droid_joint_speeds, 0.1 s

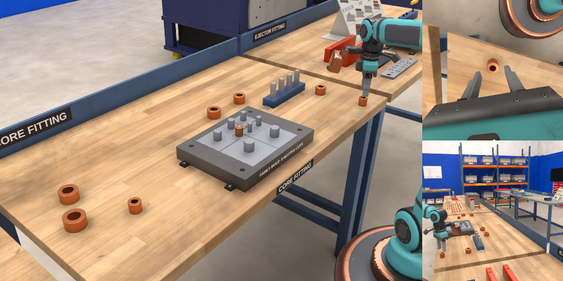R joints 36 -14 117 0 77 -65, 420 -263 924, 0 0 -100, -48 88 0, 50. Camera -150 1231 1619, 57 -64 -51, -75 -66 -2

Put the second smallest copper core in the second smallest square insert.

[0.00, 0.00, 0.00, 0.00, 0.00, 0.00, 0.54]
